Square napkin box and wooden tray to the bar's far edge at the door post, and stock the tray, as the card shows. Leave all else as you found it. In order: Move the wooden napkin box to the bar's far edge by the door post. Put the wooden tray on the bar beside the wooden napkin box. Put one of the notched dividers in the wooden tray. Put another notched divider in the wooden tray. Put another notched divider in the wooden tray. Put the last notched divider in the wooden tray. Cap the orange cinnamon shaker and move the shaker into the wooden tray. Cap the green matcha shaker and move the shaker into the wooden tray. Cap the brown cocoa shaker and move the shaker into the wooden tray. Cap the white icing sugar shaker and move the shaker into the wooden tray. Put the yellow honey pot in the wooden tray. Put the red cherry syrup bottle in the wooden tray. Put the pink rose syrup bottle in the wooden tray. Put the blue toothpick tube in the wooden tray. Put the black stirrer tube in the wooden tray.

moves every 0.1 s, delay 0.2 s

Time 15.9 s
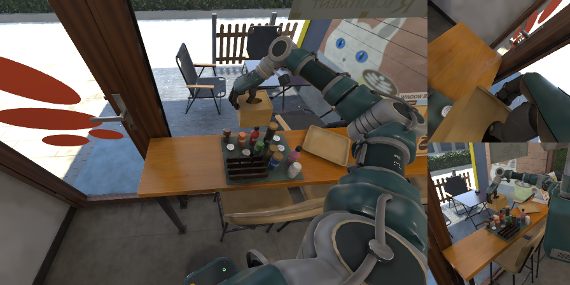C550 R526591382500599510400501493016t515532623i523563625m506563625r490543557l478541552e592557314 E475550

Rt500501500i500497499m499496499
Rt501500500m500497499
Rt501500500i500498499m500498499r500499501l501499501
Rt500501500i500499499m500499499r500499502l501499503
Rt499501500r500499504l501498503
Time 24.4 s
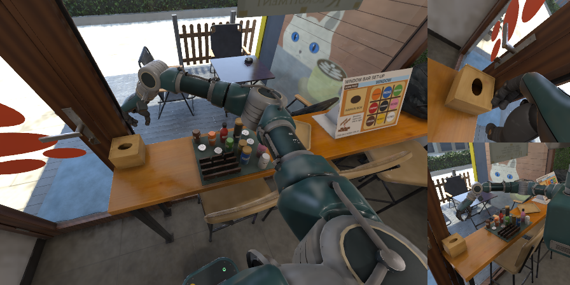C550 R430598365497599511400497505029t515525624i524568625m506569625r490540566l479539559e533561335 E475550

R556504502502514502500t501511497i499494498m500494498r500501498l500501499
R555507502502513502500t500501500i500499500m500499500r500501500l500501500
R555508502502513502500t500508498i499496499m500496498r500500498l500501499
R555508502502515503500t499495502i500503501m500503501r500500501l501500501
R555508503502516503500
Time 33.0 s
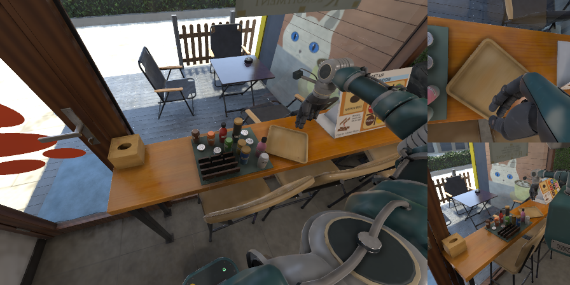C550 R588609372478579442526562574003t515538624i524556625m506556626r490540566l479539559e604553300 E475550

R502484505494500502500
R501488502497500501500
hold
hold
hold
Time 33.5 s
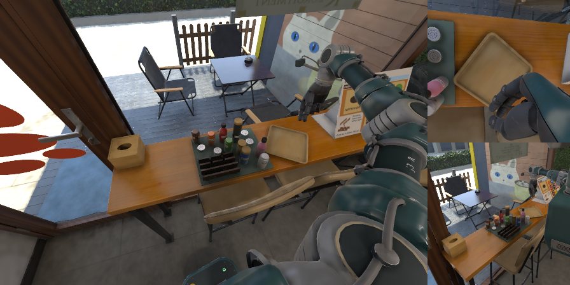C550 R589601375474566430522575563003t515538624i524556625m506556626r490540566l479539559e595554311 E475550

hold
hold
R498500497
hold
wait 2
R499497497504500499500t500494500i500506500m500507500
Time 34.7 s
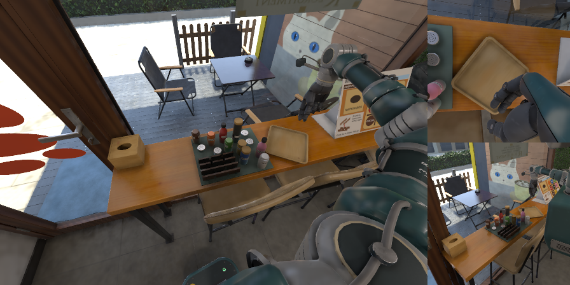C550 R588601374477575437524567570019t515530624i524564625m506564625r490540566l479539559e601552304 E475550

R491514478518500494500
R493513483519500494500
R494514486519500494500
R495517487518500494500
R496520488518500494500
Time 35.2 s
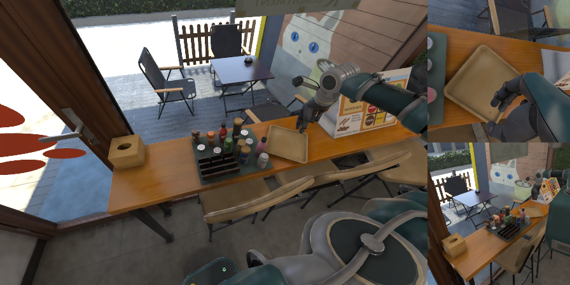C550 R585608366487593465531537588022t515528624i524565625m506565626r490540566l479539559e613545283 E475550

R496522489519500494500e505493480
R496525489519500494500e503498487
R496528490519500493500
R497531492518500493500
R497534493518500493500
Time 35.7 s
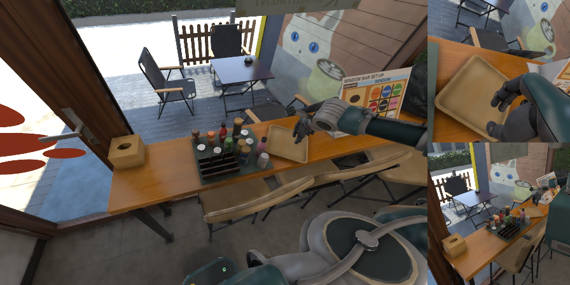C550 R584617362497600495533506594022t515528624i524565625m506565626r490540566l479539559e616540272 E475550

R497535495518500494500
R497534496518500494500
R498528497514500495500
R498519498510500497500
R499509499506500498500
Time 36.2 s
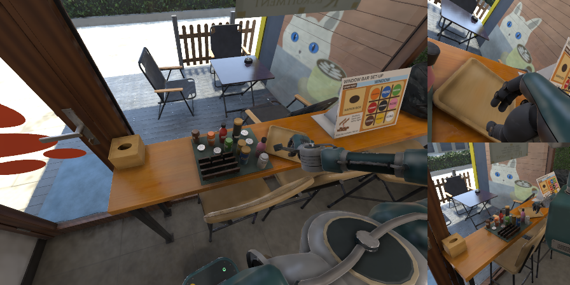C550 R584636361510595530532468589022t515528624i524565625m506565626r490540566l479539559e615546278 E475550

hold
R500499499
hold
hold
hold
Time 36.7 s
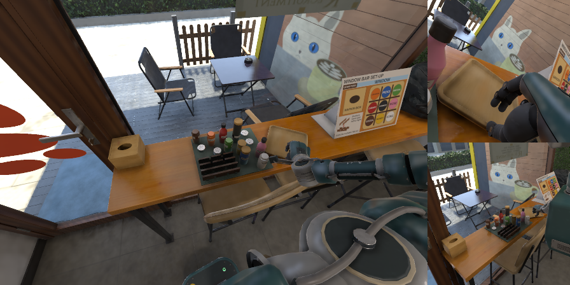C550 R583642361513591539531458586022t515528624i524565625m506565626r490540566l479539559e613549283 E475550

R500499500
hold
R500499500
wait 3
R498509499
R497518500500501500500
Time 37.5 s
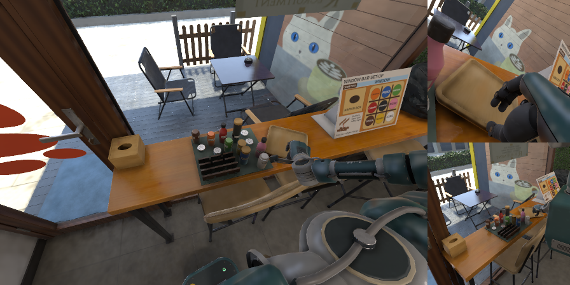C550 R584641361513591539531458586022t515528624i524565625m506565626r490540566l479539559e613549283 E475550

R497522500
R498518500
R499510499
hold
R500502498t500497501
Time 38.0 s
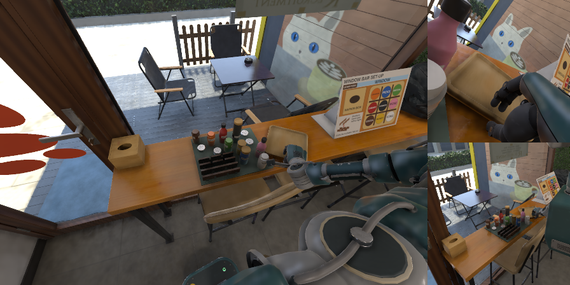C550 R583649362513591539532458585021t515529624i524565625m506565626r490540566l479539559e611552289 E475550

Rt500496501
R500502499t500499501i500498500m500497500
Rt499501501i500496500m500495500
Rt499501501m500494500
R500502500t499502501i500496501m500494500
Rt499502500i500496500m500495499
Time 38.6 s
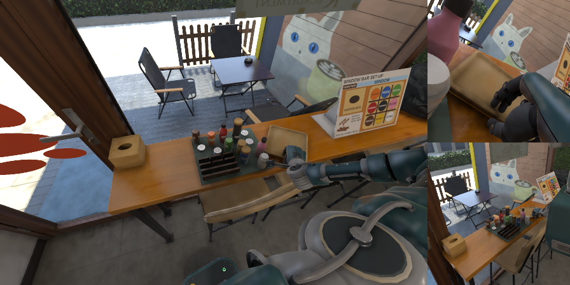C550 R583650362513591539532458585015t516533624i524563625m506563626r490540566l479539559e611553290 E475550

Rt500502501i500495500m500496500
Rt500504498i499497498m500496498r500500499
Rt502516493i498492496m500491495r500500498l500500498
Rt503527487i497487494m499486492r500500497
R499501499m499486493r500500497l501500497
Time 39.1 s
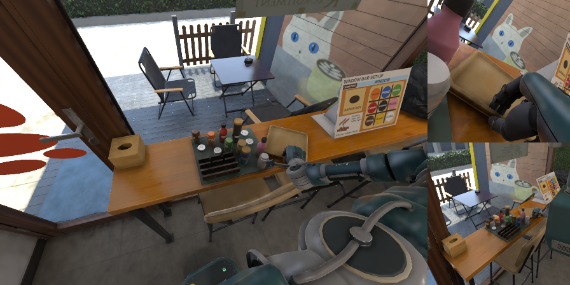C550 R583650362513591539532458585006t515537624i524558625m506558626r490540566l479539559e610553290 E475550

Rt504531484i497485494m499484491r500500497
Rt504532483m499483491r500500497l501501498
R499502499500500500500t504531484i497484494r500500497l501501498
Rt504529485i498486494m496484492r500500497l500500498
Rt505528486m502485492r500501497l500500498
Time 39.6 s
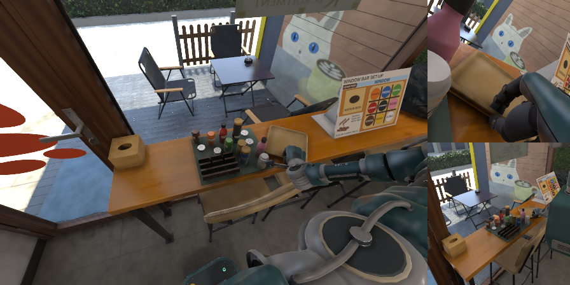C550 R583650362514591540532458585003t515539623i522557624m505557624r490540561l479540555e610553290 E475550

hold
R500501498499500500500t504527487i499487495m505486493r500501498l500501498
R500495498496500501500
R500487499492500503500
R500477501488501504500t501525488i497488495m499487494r500501499l500501499
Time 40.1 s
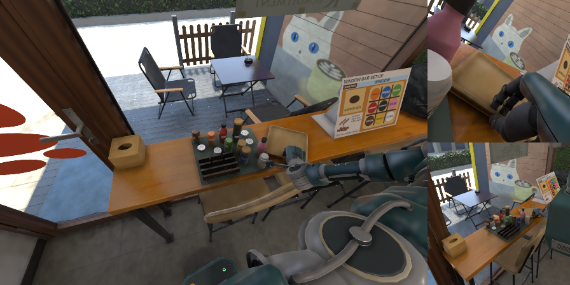C550 R583650362514591539531458585003t516539623i524557625m505557624r490541558l479540552e610553290 E475550

R500470501486500505500t500523490i497489496m498488495
R500467502484500506500t500522491i497490496m498489495r499501499
R501467503483500506500t500521491r499501499e506491480
R500468505483500507500t500520492i498491497m499490495r499502499
R501469505483500507500t500519493i498492497
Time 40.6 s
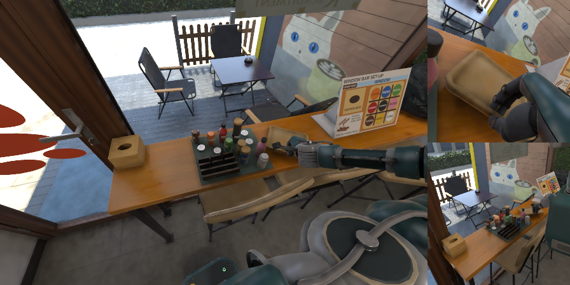C550 R583638362506599516534483592004t516538623i524557625m506557625r490542556l478542551e614546280 E475550

R501471505483500506500
R501473504483500506500t500518493m500491496
R501474504483499507500i499492497
R501475505483499507500
R501477506483500506500t500516493
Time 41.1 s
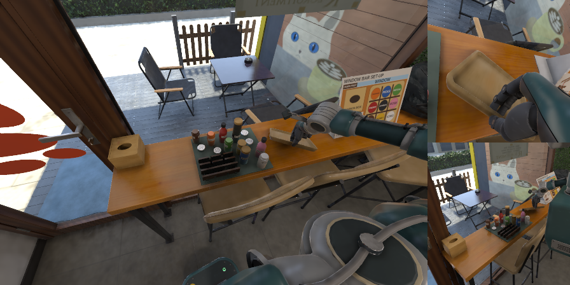C550 R584623363494599485534516593004t515538624i523557625m506557625r490543556l478542551e615544277 E475550

R501479506483500506500
R501481506483500506500
R502482506483500506500t500518493
R502484506482500506500t500520492i498491497m500490495
R503486507483500506500i498491496m500489494
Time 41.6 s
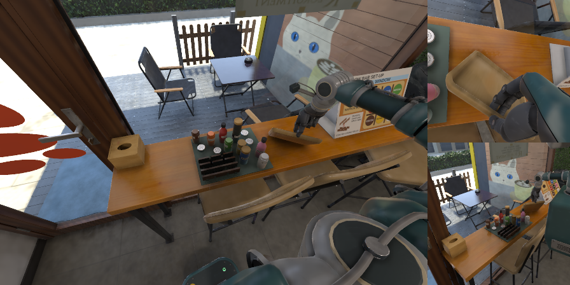C550 R584612365483588456530547583004t515538623i524557625m506557625r489543556l478542551e612547286 E475550

R502487507484500506500
R503487507485500505500m499489495
R502484506489499504500
R501483505493499502500t501521490i499490496m499488494
R501487502t501521491i498489496
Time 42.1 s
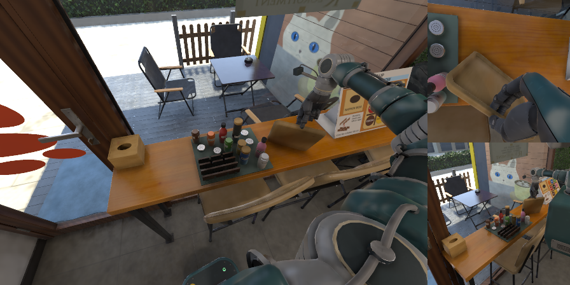C550 R586604368475570433523572566004t515538623i523558625m506557625r490543556l478542551e603552300 E475550

R500493499t501520491m499487493
Ri498488496m498486493
hold
hold
hold
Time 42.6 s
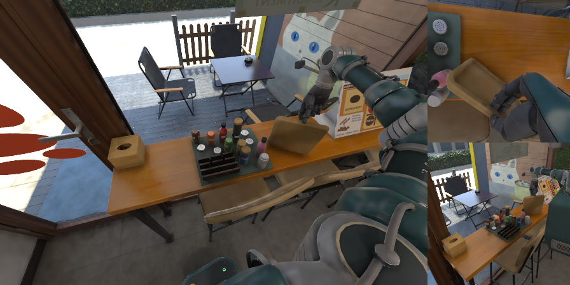C550 R586600369474566430521575563004t515540623i524559625m505558626r489543556l478542551e600552305 E475550

Rt501518492
R499499498
hold
R499499498
R499499498
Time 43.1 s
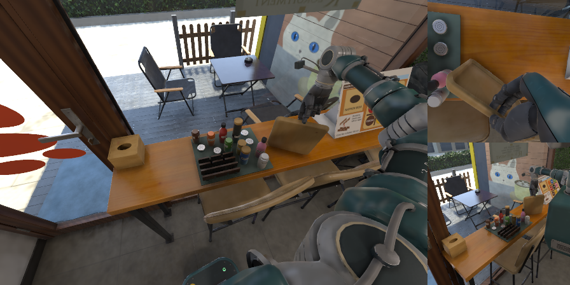C550 R586600369475566430521575563004t515539623i524558625m505558626r489543556l478542551e600552305 E475550

Rt500518493i498489496m501487493
hold
Re499495503
hold
Rt500516494i498491497m498488494
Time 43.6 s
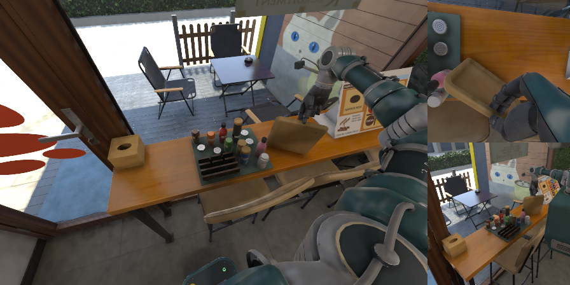C550 R586601369475566430521575563004t515539623i524558625m508558626r490543556l478542551e600552305 E475550

Ri498492497
Rt500515494m498489494
Rt500514495i498492497
hold
R499498498
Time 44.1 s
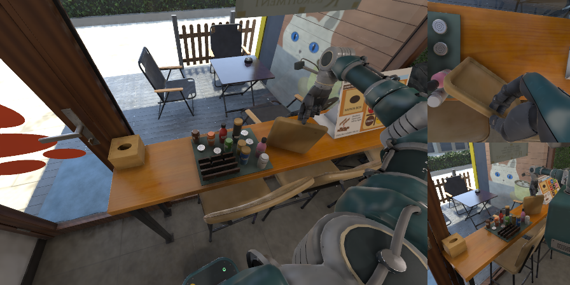C550 R586601369475566430521575563004t515539623i524558625m507558626r490543556l478542551e600551305 E475550

Rt501515494
R500498498
hold
hold
Rt501516493i498491496m498488494
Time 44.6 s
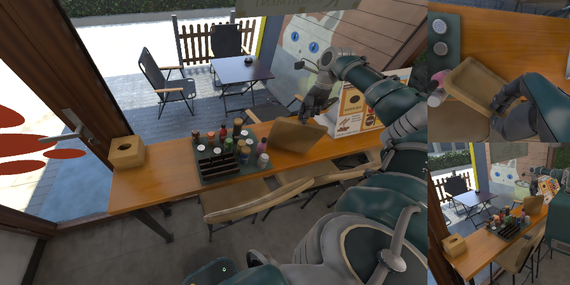C550 R586601369475566430521575563004t515539623i524558625m507558625r489543556l478542551e600551305 E475550

hold
Rt501517493
R499498498t502520492i498489496m499486493
R499494498t502523490i498486495m500485492e498497502
R499487498e498490502
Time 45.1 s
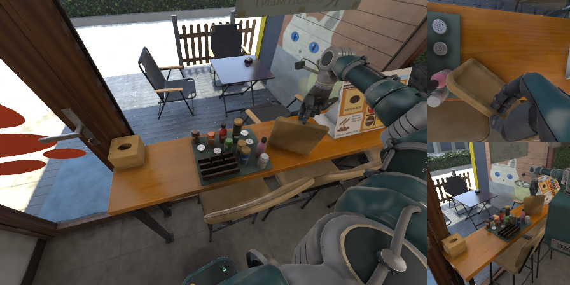C550 R586601369475566430521575563004t515539623i523558625m505558625r489543556l478542551e600551305 E475550

R499481498t502522491e498483503
R499481498t502520491i498488495e498482503
R499487498t501519492i498490496m497486493e498487503
Rt501517493i498491496m497487493
Rt501516494m498488494
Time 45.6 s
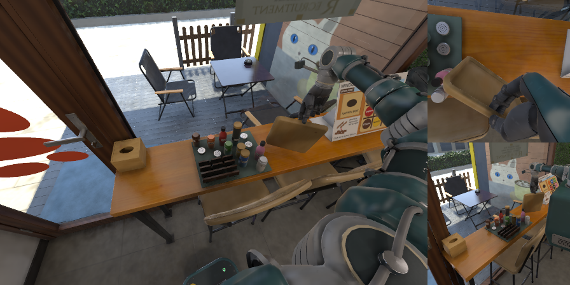C550 R586600369475567430521575563004t515539623i524557625m508557625r490543556l478542551e600552305 E475550

hold
hold
Rt501517493
R497495498500502500500
R494488498500506500500t502519492i498490496m499487493
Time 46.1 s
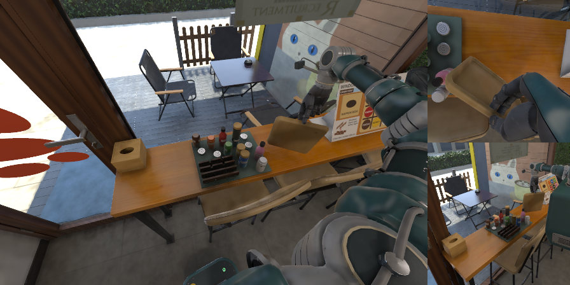C550 R586601369475566430521575563004t515539623i524558625m506557625r489543556l478542551e600551305 E475550

R490481498501511500500i498489496m499486493
R485474497501515500500
R482470497500518500500t502520492
R480468497500519500500t502519492
R479469496500520501500
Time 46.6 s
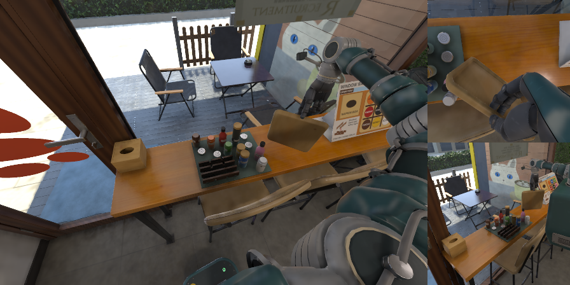C550 R581593369463567436532574559004t515539623i524558625m506557625r489543556l478542551e601550303 E475550

R478471494500520501500
R475473491500517500500t501518493m499487493
R466472488500512500500
R457474484500507500500
R451477480499504501500
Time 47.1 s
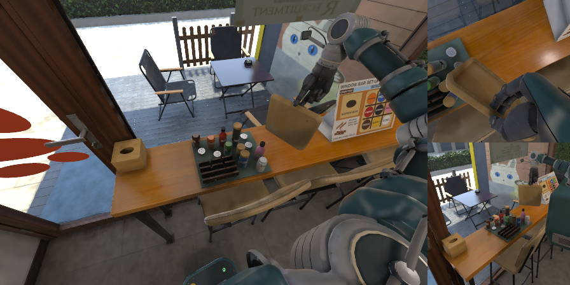C550 R569578367444567451549574545004t515539623i524558625m507557625r489543556l478542551e603548301 E475550

R448482478499503501500t501517493i498490496
R447485478i498491496
R446489479500497500500
R445492482500489500500e484496519
R443495484500483500500t501519492i498489496
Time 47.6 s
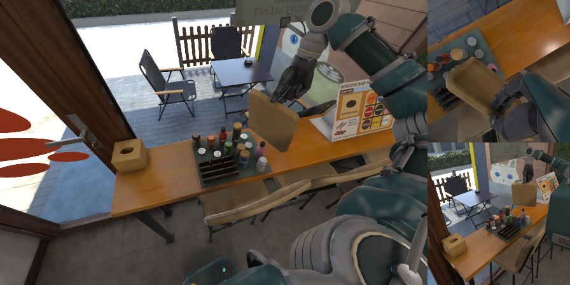C550 R544569358441567454552574542004t515539623i524558625m507557625r489543556l478542551e602547303 E475550

R442497486500481500500t502520492m499486492
R441499486499480500500i498488496
R442499486500480500500
R442500487500481501500t501519492i498489496e465494526
R443501487500481501500e461489525
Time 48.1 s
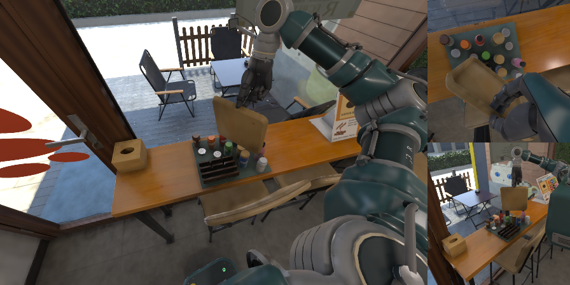C550 R515568350459567438537574556004t516539623i524558625m508557625r490543556l478542551e589546316 E475550

R445503489500481500500t501517493i498491496m497487493e459488523
R446507491501480500500e456489521
R448512496501481500500t501516494i499491497e456493518
R449519499500482500500t501517493i499490496e452502517
R450525503500483500500t501519492i498489496e452507514
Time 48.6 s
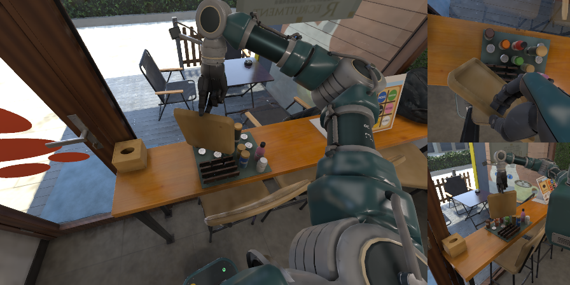C550 R491570345480567429518574565004t516539623i523558625m507557625r489543556l478542551e568542329 E475550

R452531507501485501500i498489496
R456536510501486500500
R460540513501486500500m499486493
R463542515501486500500
R464542516501487501500
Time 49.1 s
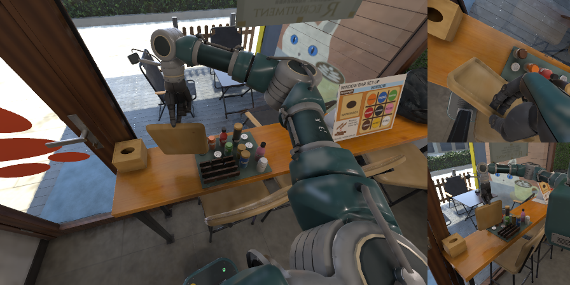C550 R467584348502567426498574567004t516539623i524558625m506557625r489543556l478542551e543545336 E475550

R468539514501488501500t501517493
R475534511501491500500i498491496
R486528504502495500500
R496523493504498501500i498491497m498487493e500508499
R505519480507499502500m498486493e520510503
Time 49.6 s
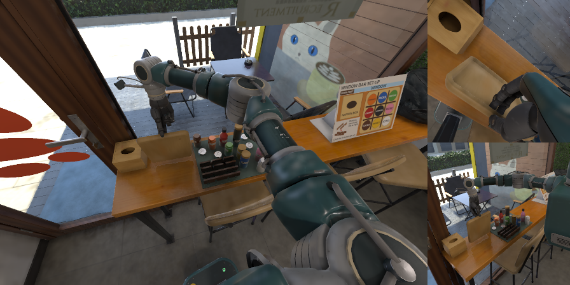C550 R450604355519566428483575564004t516539623i524558625m507557625r489543556l478542551e519554334 E475550

R510515467512500503500t501518492i498490496m498486492
R511513460516501504500
R510513461518501505500i499493497m498488493
R509514463518500505500t501521491i499492497
R508516465518500505500t502523490i498491497m499487493
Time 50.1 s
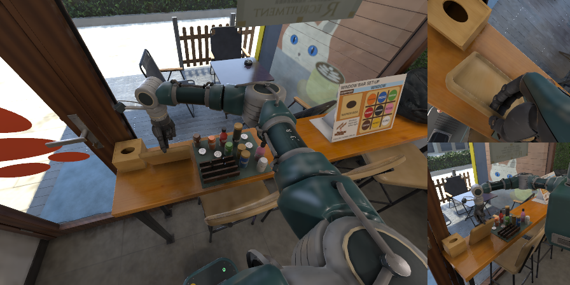C550 R452615344517580443479560577004t515538623i524557624m506556625r489543556l478542551e529558336 E475550

R507518469518500505500t503524490
R505520477518500505500
R503522485518500504500i498490496
R502525492518500504500t503522490e499512498
R500526497519500505500t502521491i499491497m501488494e497513498
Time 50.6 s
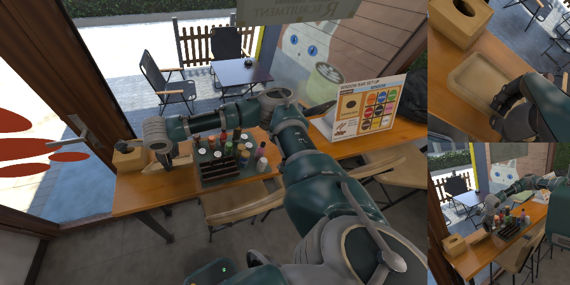C550 R455626331508596473475529592004t515538623i523557625m505556625r489543556l478542551e539561336 E475550

R499528499519500505500e495517497
R499529501519500505500i499492497e494520496
R499530502519500505500t501519492e492524494
R499531503519500505500t501518493i498493497m499489494e491525493
R498531503518500505500e490526492
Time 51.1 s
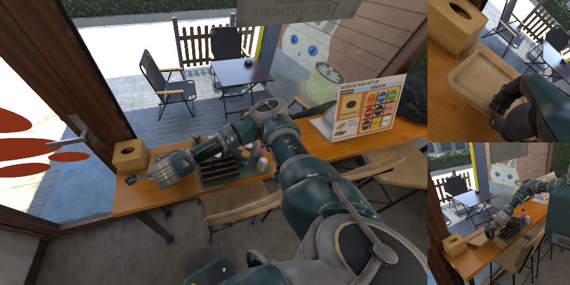C550 R455640333499600506474494596004t515538623i524557625m507556625r489543556l478542551e537569334 E475550

R498527503516500504500t501518493i499494498e490523492
R499521503512500503500m498490495e492518493
R499512502508500502500
R500505501504500501500
R499501499t501519492
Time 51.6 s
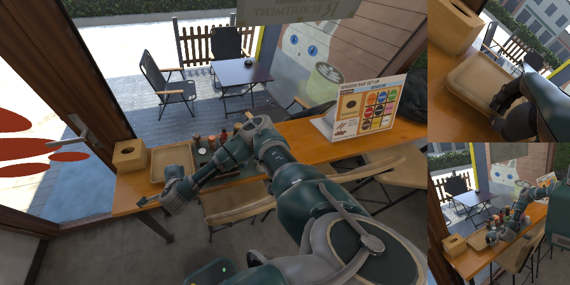C550 R455653336492594532475467591004t515537624i524557625m506556625r489543556l478542551e532581330 E475550

hold
Rt502520492i498493497
R500499499501499500500
R500499500503496501500
R500500501504493502500t502522491i498492497m500489494
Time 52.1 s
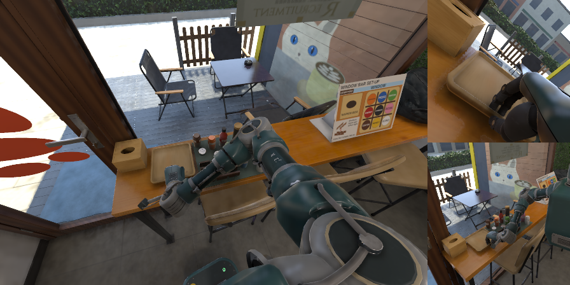C550 R454654336492594534475465590004t515537623i524557625m505556625r489543556l478542551e531583330 E475550

R500500501504492502500t502523490
R500501503504493501500i498490496m500488494
R499503507t502523490i499489496
R498505509501498501500
R498506508
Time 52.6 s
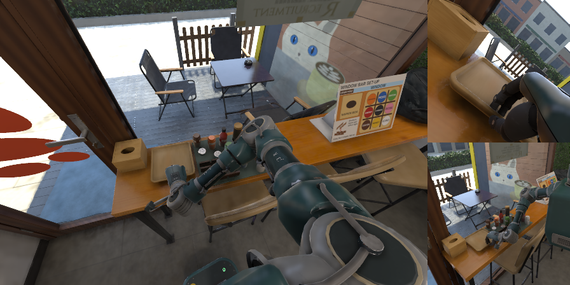C550 R454655338486591539467459585004t515538623i523558625m505556624r489543556l478542551e534582330 E475550

R499505504e499499500
Rt501522491i497490497m501489495
hold
Rt500521491m500490495
Rt500519492i499491496
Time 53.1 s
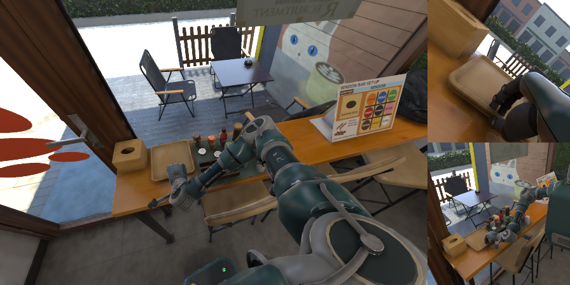C550 R454657341484591539466458584004t515538623i524557625m506556625r489543556l478542551e534582330 E475550

Rt500511496i500495498m499494497
Rt500501500i500499500m501499500
R500499499t500499500i499501500m501501500
Rt500499500i499502500m500502500
R499495499500500499500t500498500i500502500m500502500
R499485499t500498500i500503500m500503500
R503473501498501498500t500493500i500506500m500507500r500499502l500499501
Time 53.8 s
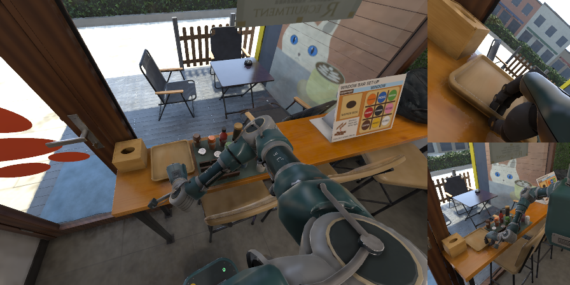C550 R454657341484591539466458584008t516535624i523559625m507558625r489543556l478542551e535582330 E475550

R511463505494503494500t500493500i500505500r500498506l500499503e513470510
R523466509492504492500t500496500r500499504e522465510
R536479515491505491500r501497504l501499506e531471505
R546493518491505491500r501498504l501499504e539478500
R550498520492504492500l500500503e542479497
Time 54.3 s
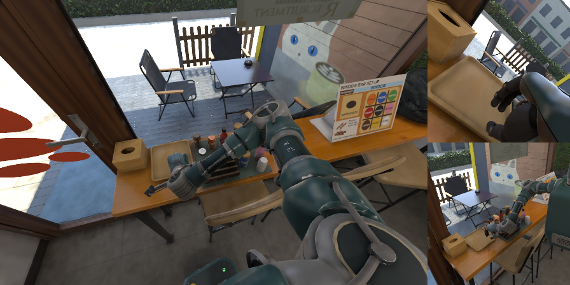C550 R461643344494595532466468589022t515528624i524565626m507565625r490541560l478541554e540571334 E475550

R550499520492504492500r500500502l500500502e541481494
R549499520492504492500r500500502e539481492
R547499520492504492500r499501502l501499502e534481491
R546501519493504492500
R538503516494503493500
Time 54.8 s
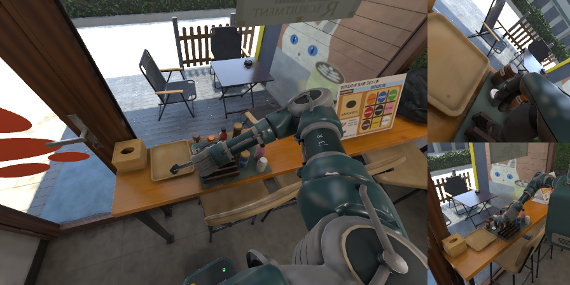C550 R486642354509598517470487595022t516529624i524565626m507565625r491539565l478540559e560561332 E475550

R526507510494502494500
R513508504496502496500
R504505501
hold
hold
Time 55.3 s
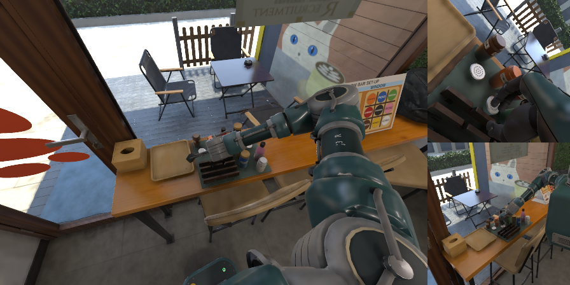C550 R501645360520598506474499597022t516529624i524565626m507565625r490540566l479539560e570556328 E475550

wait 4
R500499499
hold
hold
hold
R500507498i500499500
R500514498499500499500t500507499i500495499m499496499r500500499l500500499
R500517498t499501500i500497500m500498500r501500500
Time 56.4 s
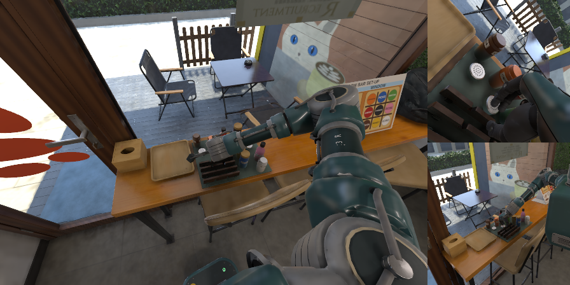C550 R502645360520598506474499597022t516529624i524565626m507565625r490540566l479539560e570557328 E475550

R499513499t500506499i500496499m500497499e494505502
R500507499t501515495i499492497m500493497r500501498l500500498
R499501499t500501500i500499500m500499500r499500500l500500501
Rt499494502i500504501m500502502l500500501
Rt499491503m500504502
